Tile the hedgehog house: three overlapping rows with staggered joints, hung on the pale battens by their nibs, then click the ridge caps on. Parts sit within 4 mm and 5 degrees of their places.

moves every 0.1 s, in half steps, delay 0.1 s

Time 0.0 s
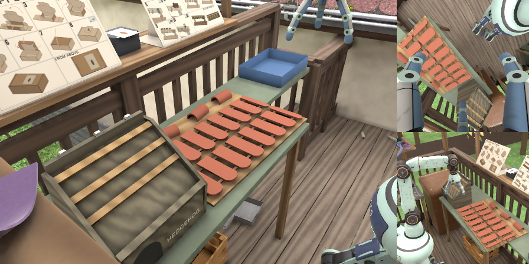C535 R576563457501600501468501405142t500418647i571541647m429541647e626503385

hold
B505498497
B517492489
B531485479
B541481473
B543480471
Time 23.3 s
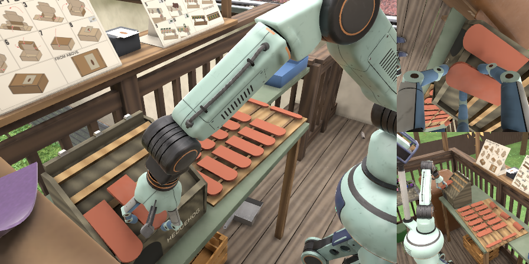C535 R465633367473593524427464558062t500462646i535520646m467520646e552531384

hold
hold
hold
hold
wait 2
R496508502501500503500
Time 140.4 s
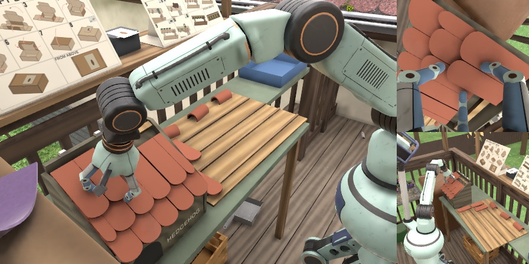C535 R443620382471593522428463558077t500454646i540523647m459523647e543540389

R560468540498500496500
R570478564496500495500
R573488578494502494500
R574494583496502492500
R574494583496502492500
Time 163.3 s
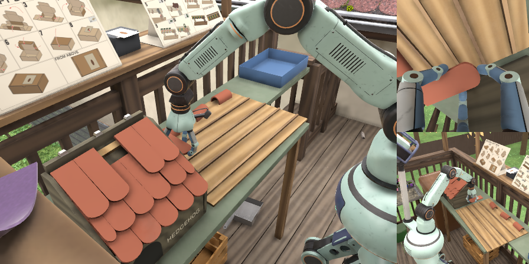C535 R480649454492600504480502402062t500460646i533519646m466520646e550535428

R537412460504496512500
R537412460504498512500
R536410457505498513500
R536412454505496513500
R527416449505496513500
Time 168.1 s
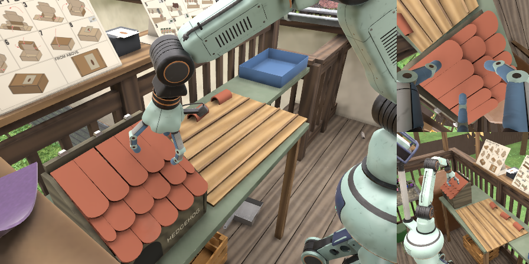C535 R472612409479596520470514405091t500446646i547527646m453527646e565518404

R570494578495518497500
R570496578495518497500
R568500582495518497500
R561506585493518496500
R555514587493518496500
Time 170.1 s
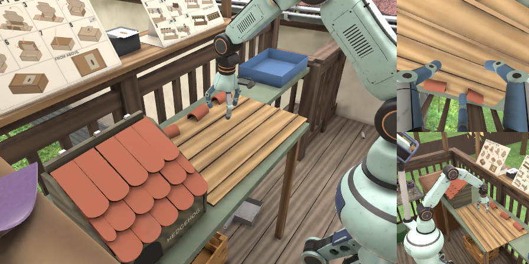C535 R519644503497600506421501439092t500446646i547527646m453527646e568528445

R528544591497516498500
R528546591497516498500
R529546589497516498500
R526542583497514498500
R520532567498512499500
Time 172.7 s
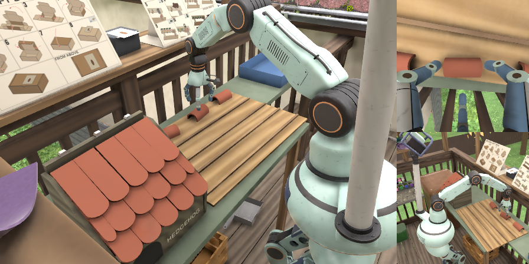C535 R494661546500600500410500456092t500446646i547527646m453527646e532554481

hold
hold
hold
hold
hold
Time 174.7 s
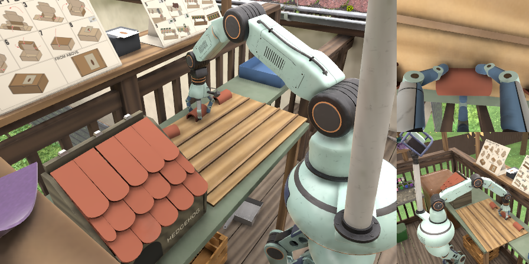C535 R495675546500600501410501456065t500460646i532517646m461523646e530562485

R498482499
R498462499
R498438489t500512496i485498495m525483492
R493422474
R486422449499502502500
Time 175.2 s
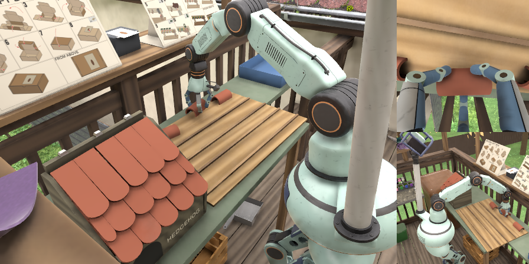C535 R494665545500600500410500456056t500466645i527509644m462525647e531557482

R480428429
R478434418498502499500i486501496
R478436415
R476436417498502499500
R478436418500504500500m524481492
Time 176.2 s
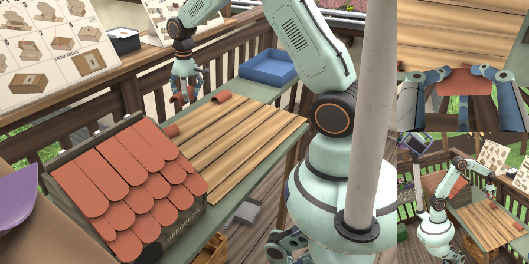C535 R482627500500600501408500460056t500466645i527509644m461524647e537521448

R478436418
R478436418498502499500
R478436418
R475438416500502500500
R474442417499504502500
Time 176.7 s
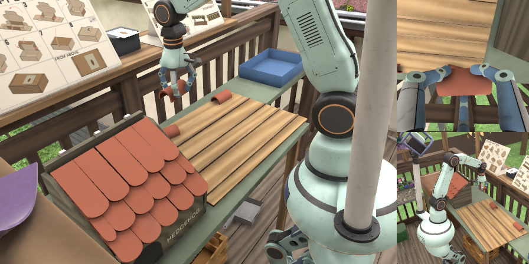C535 R475610477500600501407500463056t500466645i527509644m462525647e544513434

R469446414
R463452415498502499500
R455460412498502499500
R448468412i485500495m524482492
R441480412497502501500
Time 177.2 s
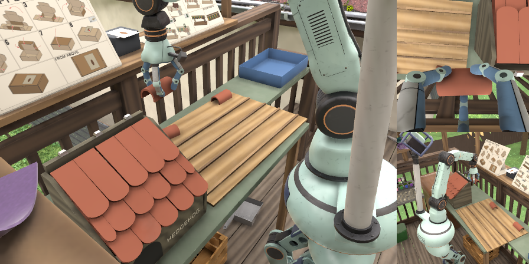C535 R466599456500600501406500465056t500467645i527509644m462525647e545511428

R436490416
R434498419500502500500
R438502424500502500500
R453512444
R472518467
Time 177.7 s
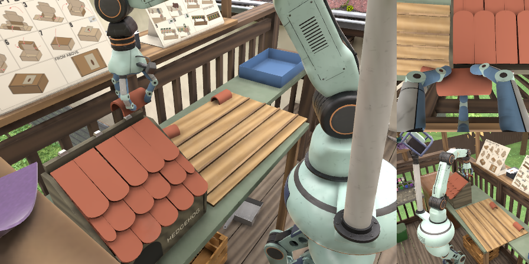C535 R449597434500600501406501466056t500466645i527509644m462524647e535516423

R487512487
hold
hold
R502500501
hold
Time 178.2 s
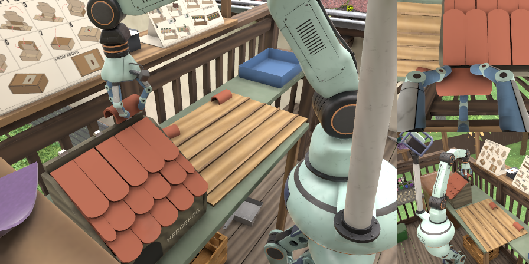C535 R447600431500600500406500466056t500466645i527509644m462524647e531518422

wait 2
R503514502499502502500
R504528505499504502500
R504528505500504500500
R502522501
R501522498
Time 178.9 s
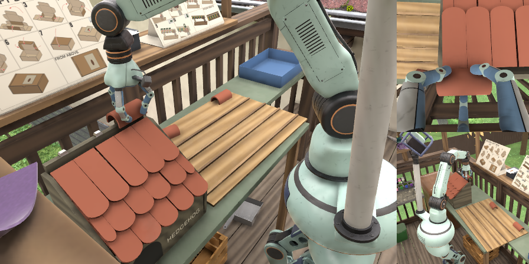C535 R447604432500600500405499468056t500466645i527509644m462524647e531518423

R501526498
R500528500
R500534500500500500500i486501496m524481493
R500532500i487500496m525483493
hold
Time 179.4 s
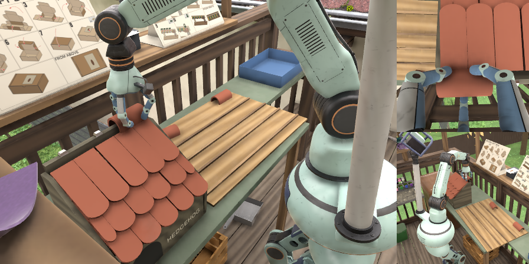C535 R447608432498600500405498468055t500468644i526508643m461525646e530518423

hold
R498518499
R499508502
R499498502
R499490502
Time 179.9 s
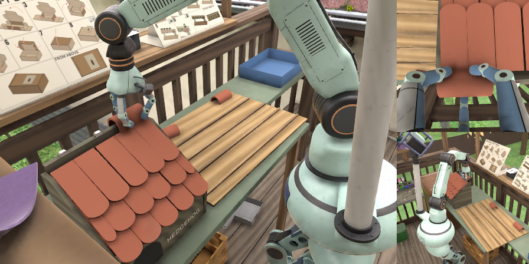C535 R448608432499600501405499469054t500468644i526508643m462526646e531518422

R500490500
hold
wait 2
R500498500t500505499i494501499m513491498
R500502500t500499500i501500500m501500500
Rt500498500i502501500m498501500
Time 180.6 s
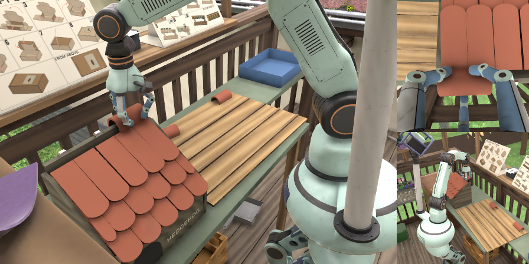C535 R447607432499600500405499469054t500468645i525507643m461526646e531518423

Rt500496500i504503501m497502500
Rt500487501i515511502m491504500
Rt500479501i518515503m486506500
R502502501i515514502m491502500
Rt500492500i509510501m499498499
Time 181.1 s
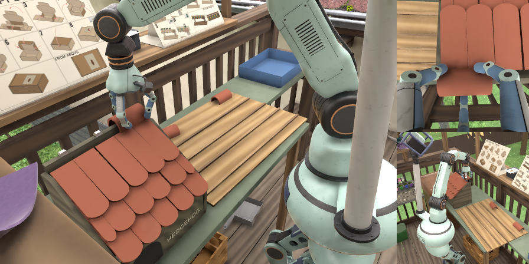C535 R447607432499600500405499468079t500454646i537516645m452530647e531518423

Rt500499501m505495500
Rm505496500
R500498500i501502500
R500482500t500501500
R502464501
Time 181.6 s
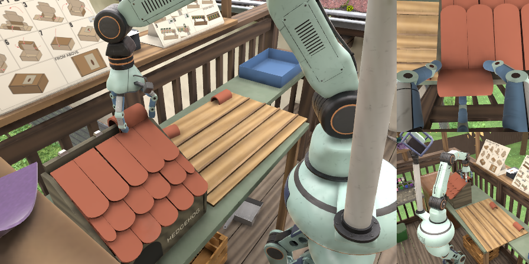C535 R448607432499600500405499468090t500446647i546526646m453527647e531518423

R508450510
R520450523t500499500i501501500m499500500
R540468548
R559488571
R566500581
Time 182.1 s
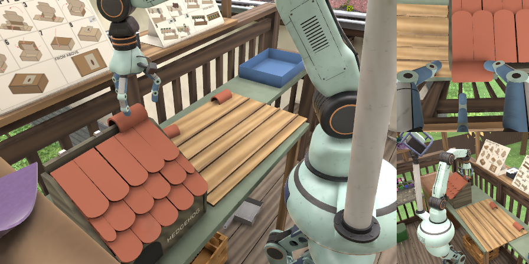C535 R452597437499600500405499468091t500447647i546527646m453526647e537514424

R567504583501502498500
R563512586
R558520585
R553528586
R548534590
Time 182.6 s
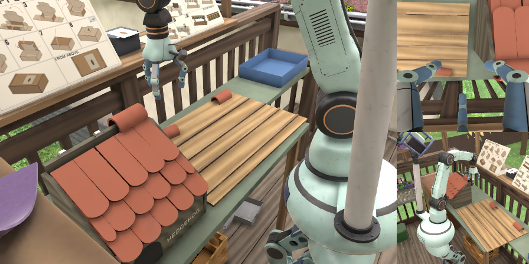C535 R470599460499600499405499469092t500446647i546527646m453526647e547510428

R542540588
R541546590
R537546588502502501500
R537548588
R537550588
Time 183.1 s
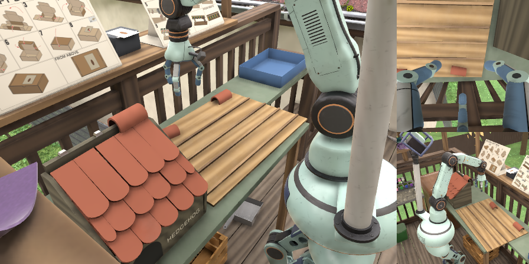C535 R482610484499600499405499470092t500446647i546527646m453526647e546513436

R536550589
R535548588
R537550588
R537550588503502499500
R537548588
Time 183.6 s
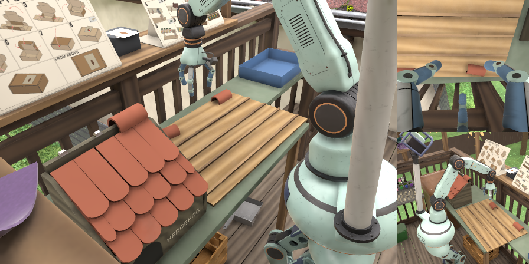C535 R492623509499600499405499470092t500446647i546527646m453526647e542519450

R537548588
R536548587
R537548588
R536550589
R536550589
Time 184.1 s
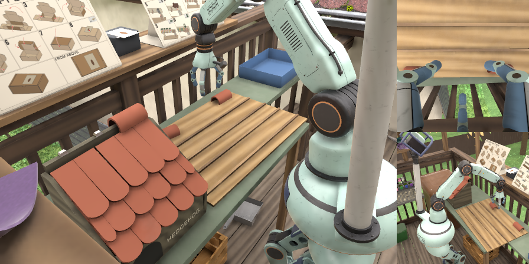C535 R503637532499600499404499470092t500446647i546527646m453526647e541531467

R537550588501502498500
R538548586
R537550588
R536548587
R536550589
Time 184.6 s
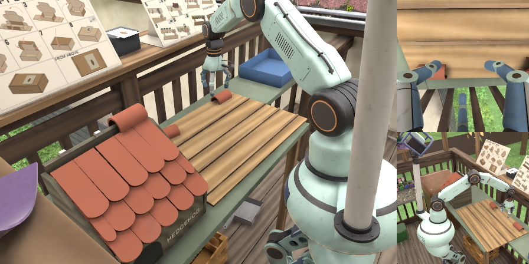C535 R513650556500600499404500471092t500446647i546527646m453526647e542549485

R536548587
R535546584
R526536566
R519524544
R509512523
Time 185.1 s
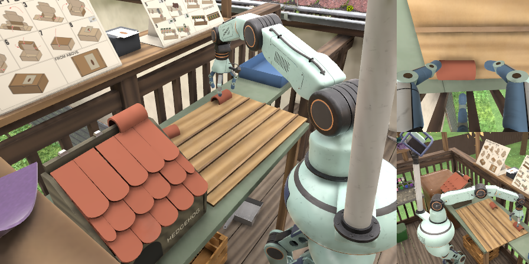C535 R522663578500600499404500471092t500446647i546527646m453526647e548577499

hold
hold
hold
hold
hold
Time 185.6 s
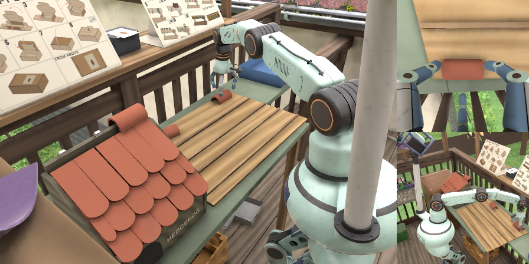C535 R524664581500600500404500472092t500446647i546527646m453526647e549582501

hold
R500516500
R501534498
R501542498
R503538499502500501500t500505500i495497500m505498500
R501532498t500511500i489494500m511495500
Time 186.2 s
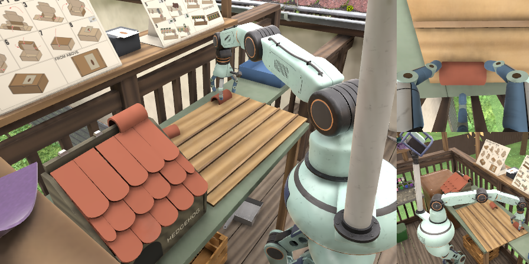C535 R524670581500600500404500471092t500446647i546527646m453526647e549585501

R500524500t500512500i489494500m511494500
R499514502t500512500i490494500m510494500
Rt500512500i490494500
Rt500513500i490494500m499500500
Rt500504498i497499499m504497499
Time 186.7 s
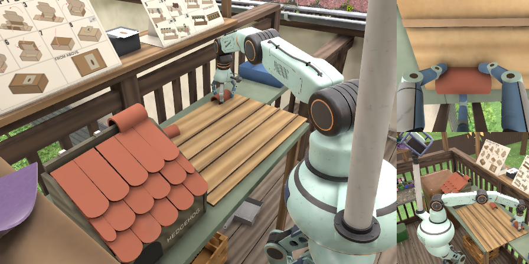C535 R524675581500600501404500472069t500458647i536520647m462523647e549587501

R498504499t500509497i490496497m514491497
Rt500515495i484492494m523485494
Rt500518495i481490493m526484492
R500498500
R498482499
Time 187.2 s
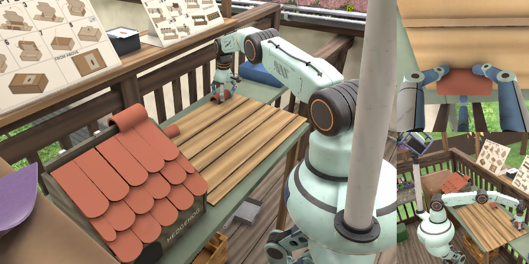C535 R524675581500600501404500472059t500463646i528511644m462524647e549587501

R498458496
R494434484
R488422468
R474426442
R465438419
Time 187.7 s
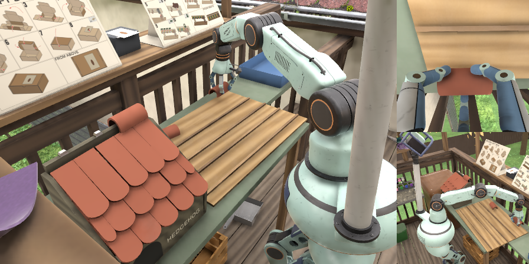C535 R522661576500600501404500472056t500466646i527509644m463526647e548573498

R462446409
R462446409
R462446409
R460446408497498501500
R460446408
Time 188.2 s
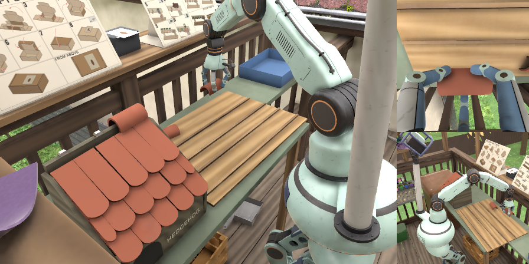C535 R511646552500600501404500471056t500466645i527509644m463526647e543545482

R462448409
R462448409
R461448411
R459446410
R461448411498498499500
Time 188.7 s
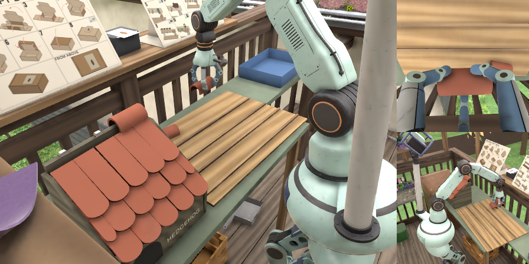C535 R501632527499600501404500471056t500466645i527509644m463526647e541528464

R462448409
R462448409
R462446409
R461446411
R461448411497498501500
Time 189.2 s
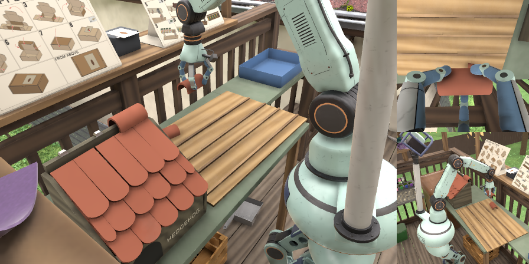C535 R489616500500600501405500470056t500466645i527509644m463526647e544515443

R461448411
R462446409
R462448409
R459450410
R457452411i486500495
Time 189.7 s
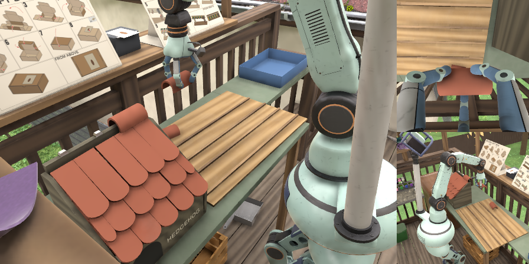C535 R480603478500600501405500469056t500466645i527509644m463526647e548511434

R454460411
R448466412499498502500
R440472409
R438480410
R434488412
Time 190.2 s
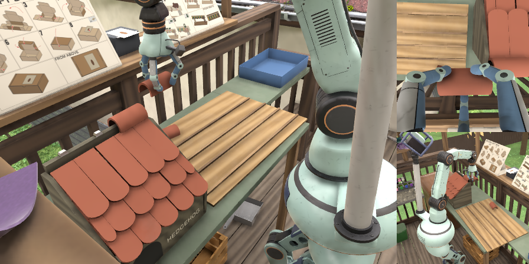C535 R465593453499600501405499468056t500466645i527509644m463526647e547510427

R433494414
R430498414497498501500
R429500416
R427498415
R428500413
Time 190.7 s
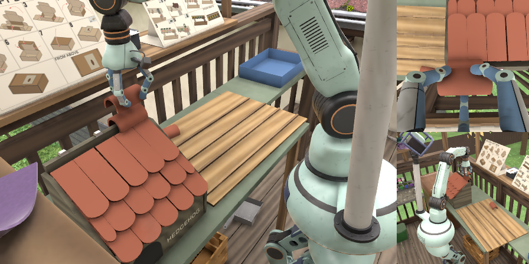C535 R444592427500600500405500468056t500466645i527509644m463526647e531518421

R434510419
R438522427
R459534453
R483540479
R498526496
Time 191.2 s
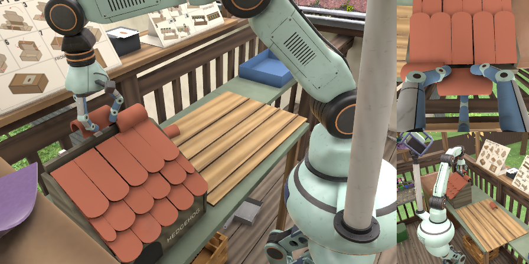C535 R431598412500600500405500468056t500466645i527509644m463526647e519526415

hold
R502500501500500500500
hold
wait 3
R499512504
R497526508503502499500
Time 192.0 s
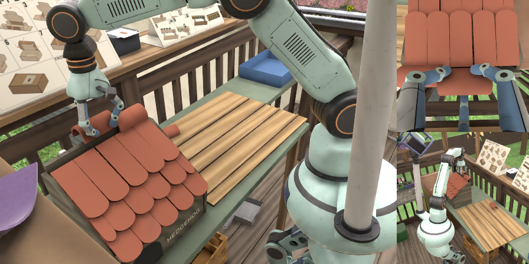C535 R431600412499600500405499468056t500466645i527509644m463526647e518527415

R500528507
R502522504i485501496
R502522501
R503526499
R501526498
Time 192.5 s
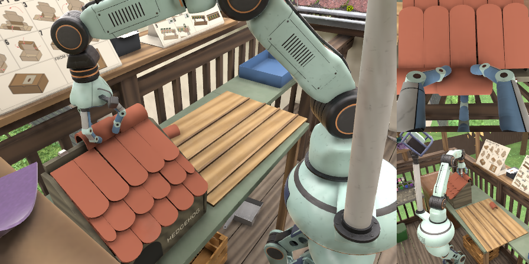C535 R431607413499600501405500469056t500466645i527509644m462526646e517528416

R500534500
R500532500i487499496
hold
hold
R497518501
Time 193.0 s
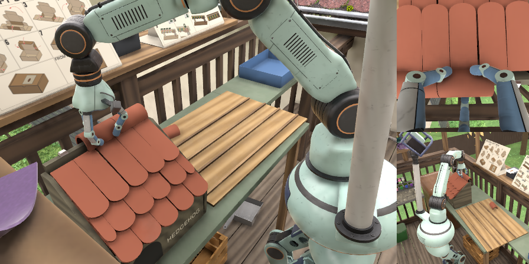C535 R432608413498600502405499469055t500468644i526509643m462528645e518527415

R497508501
R499498502
R499492502
R500492500
R500492500
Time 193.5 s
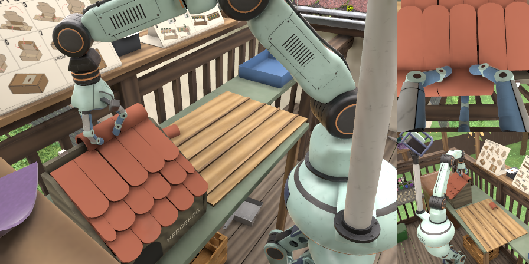C535 R432607413500600502405500469054t500467645i526508643m463527646e518528415

hold
hold
R502498501t500508498i492499498m518486496
R502502501t500503499i497500499m506495499
Rt500499500i501501500m499501500
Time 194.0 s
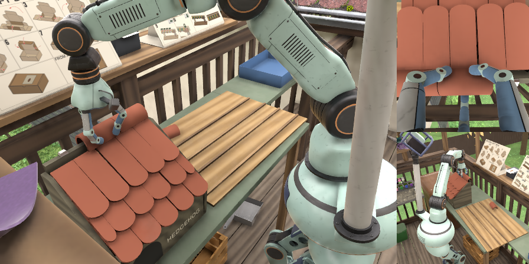C535 R432607413499600501405500469054t500467645i525507643m462527646e518528416

Rt500497500i503502500m498501500
Rt500495500i505503500m496502500
Rt500481501i519515503m486505500
R500502500t500478501i518515503m486504500
Rt500485501i514513502m493500500
Rt500496500i506507500m502496500
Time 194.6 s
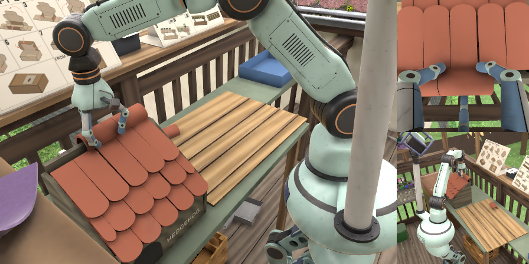C535 R432607413499600501405500469086t500450646i540519646m450532647e518528416

Rt500502500i502504500m506495500
R500498500
R500482500
R500464500
R502448504
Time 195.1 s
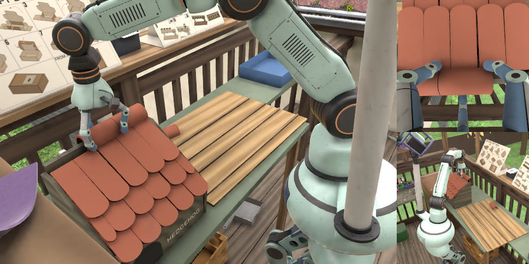C535 R432606413500600501405500469090t500447646i545526646m454527647e518527416

R509444511t500499500i501501500m499500500
R527454532500502500500
R545470555
R559484571500504500500
R567492579500504500500
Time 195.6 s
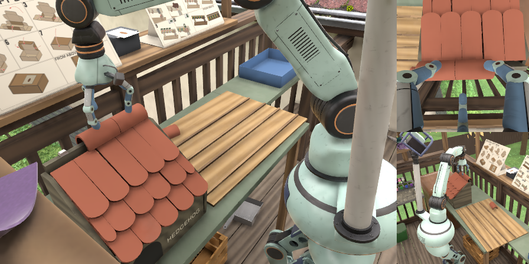C535 R437594420499600501405500469091t500446646i546526646m453527647e524522418

R568496582501504498500
R568496582501506498500
R566498581
R567500583501504498500
R560510586501506498500
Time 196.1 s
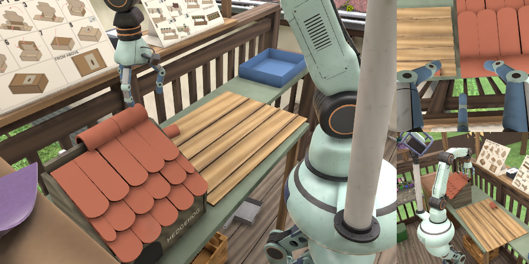C535 R456593442499600501404500473091t500446646i546526646m453527647e540513424

R553524586500506500500
R538542583500504500500
R525558582501504498500
R510572574501506498500
R500582568501506498500
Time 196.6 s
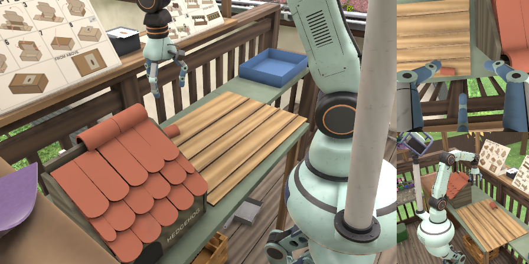C535 R468601465500600500403500478091t500446646i546526646m453527647e544512430

R493586560500504500500
R490588558502504501500
R486588556502506501500
R485588558
R485588558502504501500
